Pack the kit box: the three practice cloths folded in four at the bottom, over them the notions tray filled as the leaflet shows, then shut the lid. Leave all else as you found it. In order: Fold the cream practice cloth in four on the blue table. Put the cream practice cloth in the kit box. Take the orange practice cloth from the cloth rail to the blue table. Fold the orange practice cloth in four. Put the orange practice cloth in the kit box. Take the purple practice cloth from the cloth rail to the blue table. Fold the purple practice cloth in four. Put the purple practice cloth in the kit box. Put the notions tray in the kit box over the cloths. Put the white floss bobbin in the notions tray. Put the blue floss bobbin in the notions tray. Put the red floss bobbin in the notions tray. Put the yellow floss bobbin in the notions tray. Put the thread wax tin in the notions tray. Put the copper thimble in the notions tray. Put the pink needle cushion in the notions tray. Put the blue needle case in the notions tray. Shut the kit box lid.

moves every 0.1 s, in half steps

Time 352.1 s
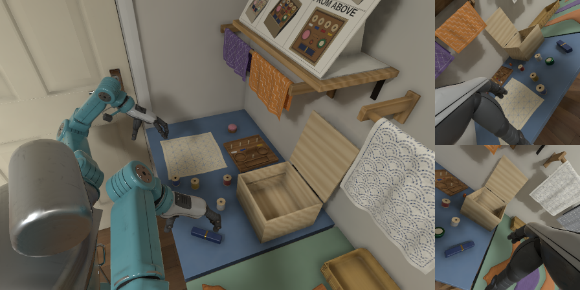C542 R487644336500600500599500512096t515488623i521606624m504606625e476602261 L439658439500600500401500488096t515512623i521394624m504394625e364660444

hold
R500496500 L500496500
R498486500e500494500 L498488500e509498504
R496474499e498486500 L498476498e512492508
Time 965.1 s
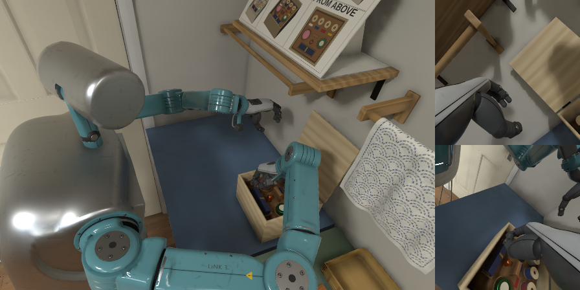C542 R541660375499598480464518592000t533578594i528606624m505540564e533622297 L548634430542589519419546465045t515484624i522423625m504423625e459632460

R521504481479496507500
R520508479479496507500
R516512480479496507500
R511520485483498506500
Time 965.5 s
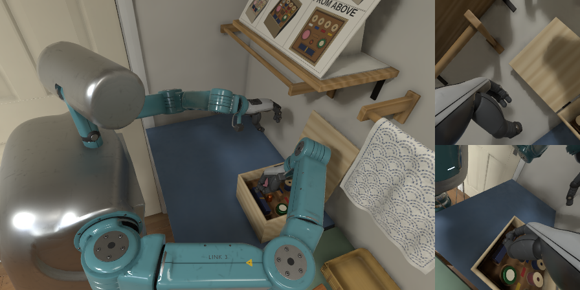C542 R544662370495594465460530587000t533578594i528606624m505540564e533620303 L548634430542589519419546465045t515484624i522423625m504423625e459632460

R507524492487498505500
R503530497
R500534500
R498530498
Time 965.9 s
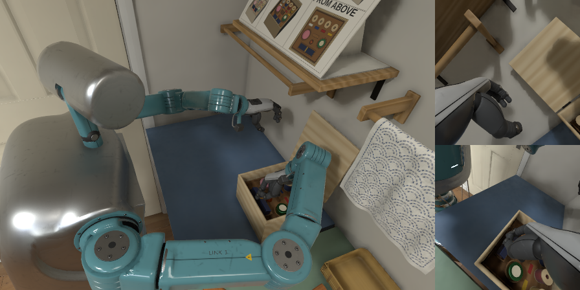C542 R545668369493591460458534584000t533578594i528606624m505540564e533623305 L548634430542589519419546465045t515484624i522423625m504423625e459632460

R498520498
R500512500
hold
hold
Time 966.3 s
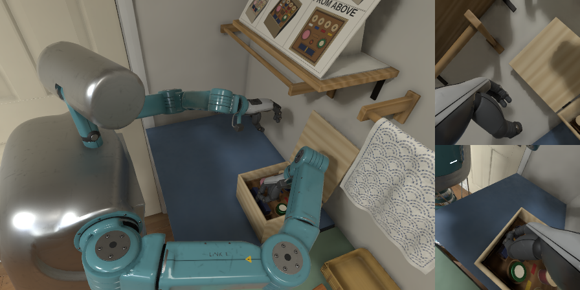C542 R545671369493591460458534584000t533578594i528606624m505540564e532624305 L548634430542589519419546465045t515484624i522423625m504423625e459632460

hold
R498500500
R497502505498500498500
R495506507
R495508505
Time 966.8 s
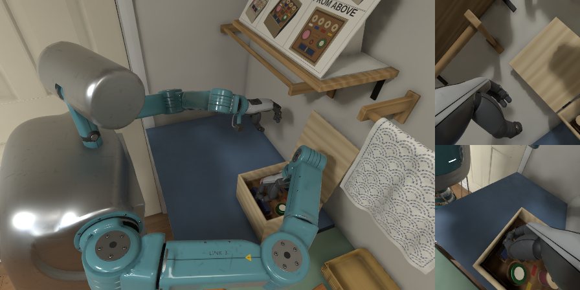C542 R544672370494591459459535584000t533578594i528606624m505540564e532624306 L548634430542589519419546465045t515484624i522423625m504423625e459632460

R496510501
hold
R500504500
R502504502
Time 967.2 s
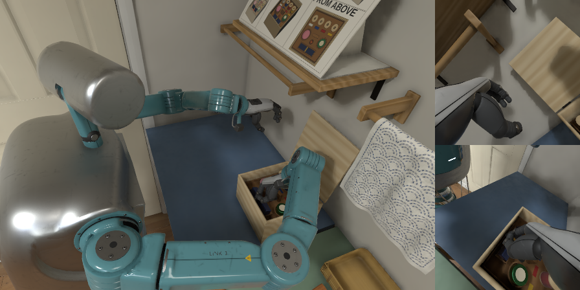C542 R544673370494591459459535584000t533578594i528606624m505540564e532625306 L548634430542589519419546465045t515484624i522423625m504423625e459632460

R504504501
R504502501i501503498
R504500501i501504497
R504500501i500504497
